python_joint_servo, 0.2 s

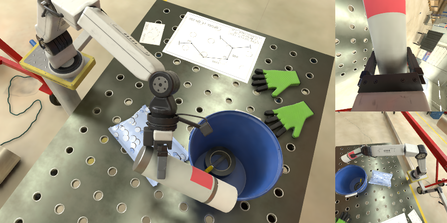R joints 16 28 73 132 -55 -25, 661 -277 413, 28 -71 -65, 36 -55 75, 63. Camera 746 -430 995, -20 44 -88, 90 43 1
arm.servo_j([0.279, 0.497, 1.271, 2.301, -0.952, -0.433])
arm.gripper.move(0.063)

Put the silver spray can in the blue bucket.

arm.servo_j([0.196, 0.576, 1.072, 2.323, -1.130, -0.524])
arm.gripper.move(0.053)
